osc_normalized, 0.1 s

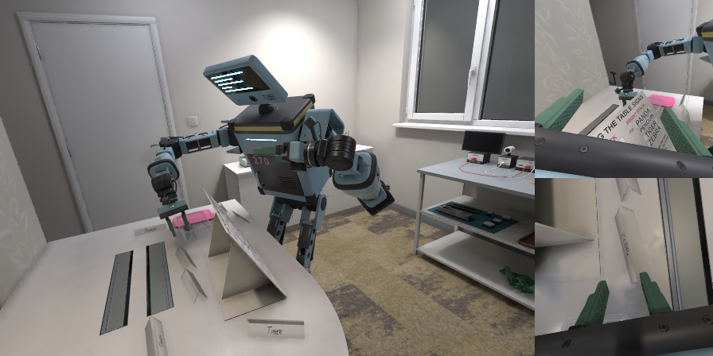R 531 -153 97, 5 39 -92, 92 -37 -11, 45. L 459 275 422, 13 -99 -7, -92 -9 -39, 110. Base. Camera 1046 737 580, -74 -60 -29, -61 79 -8

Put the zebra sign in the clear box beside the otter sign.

[0.058, 0.060, -0.017, 0.032, 0.016, 0.025, 0.18, 0.000, 0.000, 0.000, 0.000, 0.000, 0.000, -1.00, 0.000, 0.000, 0.000]
